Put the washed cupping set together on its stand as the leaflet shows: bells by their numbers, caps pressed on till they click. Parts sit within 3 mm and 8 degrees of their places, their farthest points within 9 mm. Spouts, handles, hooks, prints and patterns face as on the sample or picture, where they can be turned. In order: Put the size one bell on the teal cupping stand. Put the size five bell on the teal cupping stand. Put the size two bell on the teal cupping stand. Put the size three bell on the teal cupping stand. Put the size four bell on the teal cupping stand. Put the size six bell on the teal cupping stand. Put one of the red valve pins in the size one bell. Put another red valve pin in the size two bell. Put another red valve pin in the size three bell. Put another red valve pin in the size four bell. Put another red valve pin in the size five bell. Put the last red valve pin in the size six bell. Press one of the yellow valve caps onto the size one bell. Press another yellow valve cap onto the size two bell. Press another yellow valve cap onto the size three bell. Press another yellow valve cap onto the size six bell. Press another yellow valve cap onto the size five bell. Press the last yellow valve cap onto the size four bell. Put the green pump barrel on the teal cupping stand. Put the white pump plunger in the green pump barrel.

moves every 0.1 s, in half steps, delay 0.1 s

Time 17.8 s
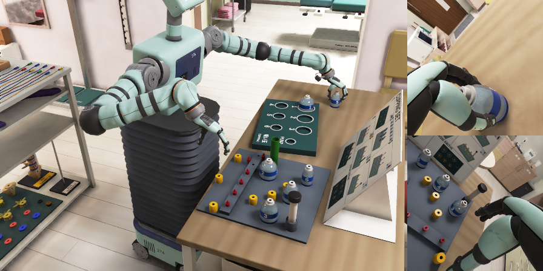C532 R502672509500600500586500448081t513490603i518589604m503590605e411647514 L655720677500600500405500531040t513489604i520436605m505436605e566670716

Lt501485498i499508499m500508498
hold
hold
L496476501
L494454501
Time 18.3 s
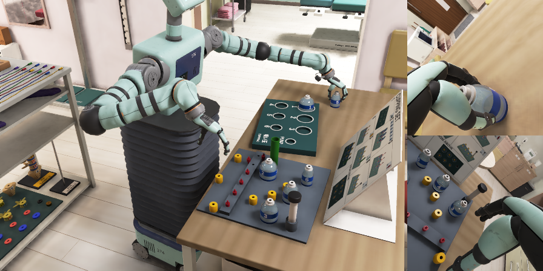C532 R502672509500600500586500448081t513490603i518589604m503590605e411647514 L655720677500600500405500531039t513488605i520437606m505436605e566670716

L487430496500498500500
L476412491500496500500
L453410481498494500500
L433420470498494500500
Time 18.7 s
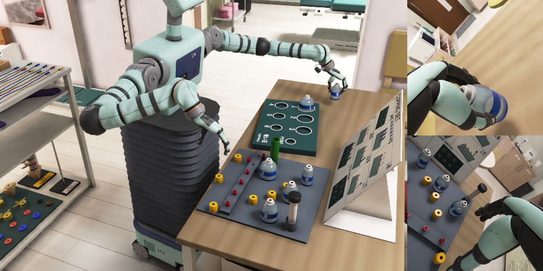C532 R502672509500600500586500448081t513490603i518589604m503590605e411647514 L652706676500600500405500530039t513488605i520437606m505437605e566665720

L415440464500494500500
L404460460500494502500
L398476457498494502500
L395486455498492502500
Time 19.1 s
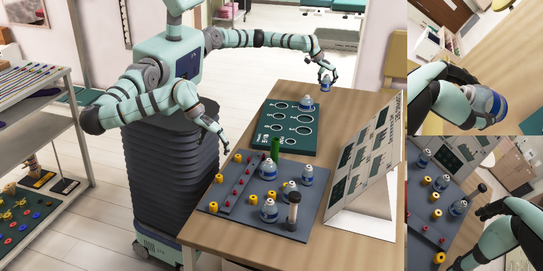C532 R502672509500600500586500448081t513490603i518589604m503590605e411647514 L635693669501600500403501525039t513488605i520437606m505437605e562658730

L395492454498492502500
L395494454498494502500
L395494455498494502500
L395498455500494502500
